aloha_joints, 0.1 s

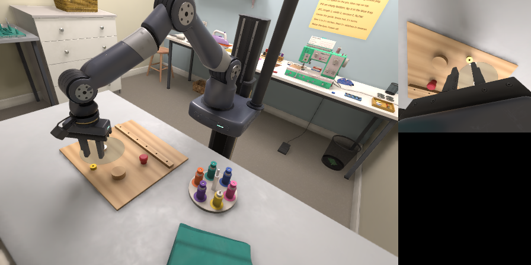R joints 12 60 56 0 65 -44, 636 -123 80, -1 0 -100, 53 -85 -1, 32. Torso joints 512. Base. Camera 889 354 546, -72 -37 -58, -54 83 14
[0.211, 1.046, 0.970, 0.000, 1.138, -0.772, 0.29, 0.512, 0.000, 0.000, 0.000]

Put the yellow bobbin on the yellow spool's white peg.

[0.229, 1.098, 0.942, -0.003, 1.109, -0.787, 0.29, 0.512, 0.000, 0.000, 0.000]
